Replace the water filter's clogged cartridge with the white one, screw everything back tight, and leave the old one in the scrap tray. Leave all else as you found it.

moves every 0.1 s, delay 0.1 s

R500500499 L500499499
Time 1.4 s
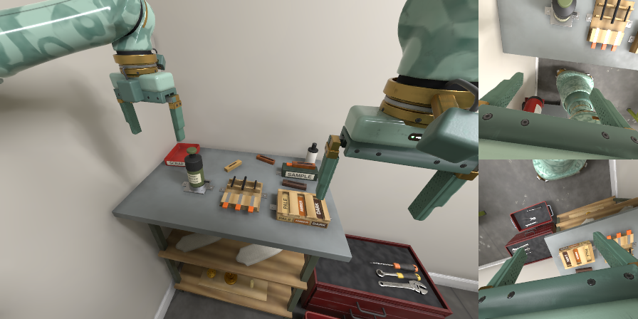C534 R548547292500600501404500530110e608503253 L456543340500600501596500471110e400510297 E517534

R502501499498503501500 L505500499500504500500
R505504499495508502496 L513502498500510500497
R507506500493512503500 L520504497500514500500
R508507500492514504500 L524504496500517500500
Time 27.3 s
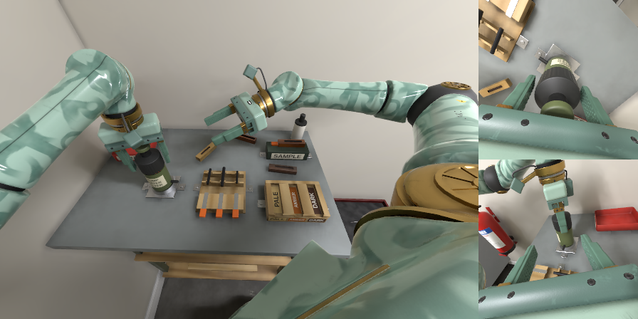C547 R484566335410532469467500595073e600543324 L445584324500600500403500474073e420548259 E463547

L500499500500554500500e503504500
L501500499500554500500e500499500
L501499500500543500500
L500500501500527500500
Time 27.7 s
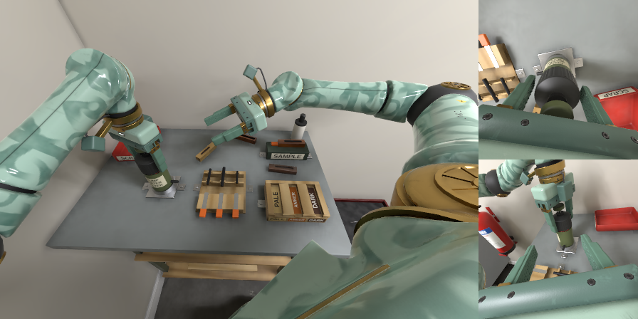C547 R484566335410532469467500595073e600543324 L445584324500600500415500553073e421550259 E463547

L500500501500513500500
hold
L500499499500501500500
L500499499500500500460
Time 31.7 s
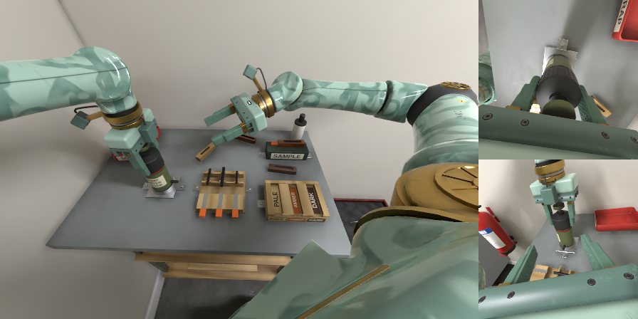C547 R484566335410532469467500595073e600543325 L445583325500600501508499600059e421515257 E463547

L500500500500500500500
hold
hold
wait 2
L500500499500500500514
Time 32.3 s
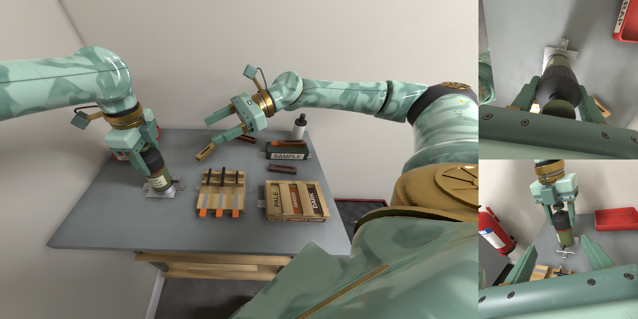C547 R484566335410532469467500595073e600543325 L445583325500600501508499600059e421515257 E463547

hold
hold
L500499500
L500500499499513500500
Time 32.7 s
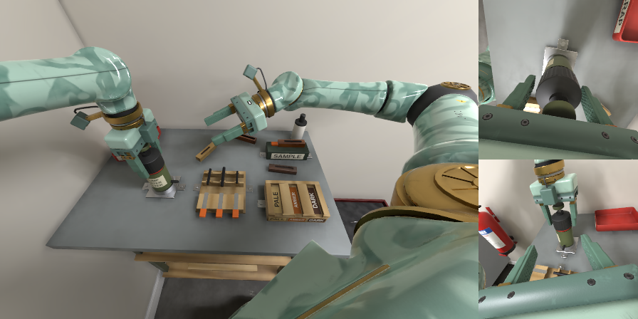C547 R484566335410532469467500595073e600543324 L445583325500600501508499600073e421515257 E463547

L500501499499534500500
L499501500500548500500
L499501500501553500500
L500500499501553499500
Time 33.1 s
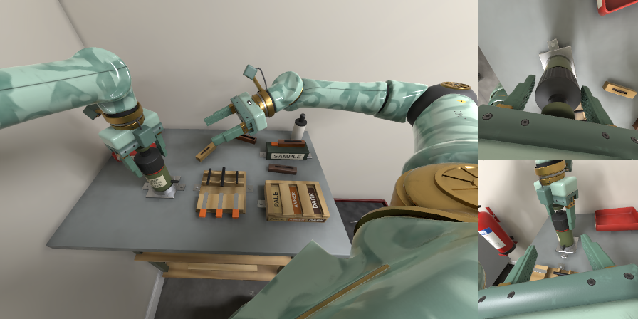C547 R484566335410532469467500595073e600543324 L445583325500600500557500582073e420519257 E463547

L500499499500553500500
L500499500500553500500
L500500500500553500500e498511500
L500500500500552500500
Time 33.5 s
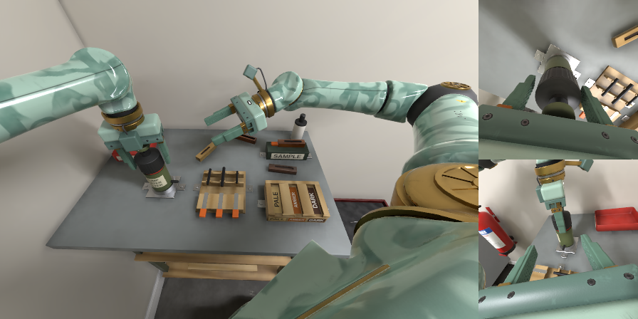C547 R484566335410532469467500595073e600543324 L445583325500600500599500516073e418526257 E463547

L501499500501553500500
L501499500501553500500
L500499500500553500500
L500500500500553500500
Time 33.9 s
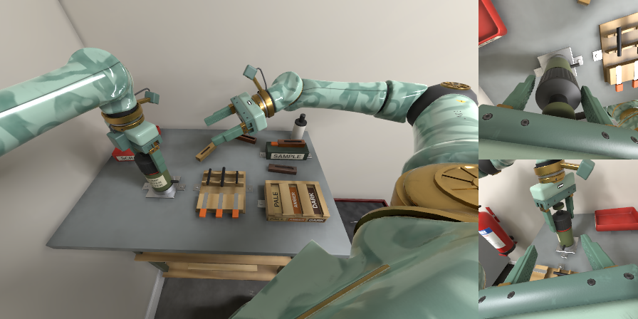C547 R484566335410532469467500595073e600543325 L445583325500600500580500440073e417531258 E463547

L500500499500553500500
L500500499501553500500
L500499500501553500500
L500499500500553500500
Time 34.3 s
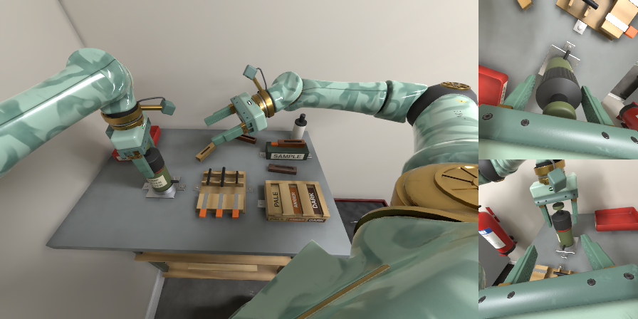C547 R484566335410532469467500595073e600543325 L445583325500600500512500401073e417537258 E463547

L500499500500552500500
L500500500501553500500
L500500499501553500500
L500499499500553501500
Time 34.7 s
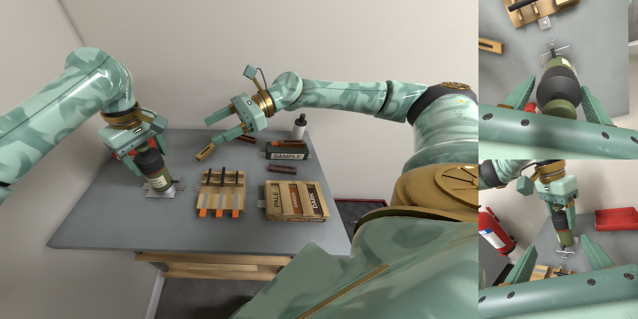C547 R484566335410532469467500595073e600543324 L445583325501600500446500416073e418543258 E463547

L500499500500553501500
L500499500501553500500
L500500500501553500500
L500500499500553500500e504507501
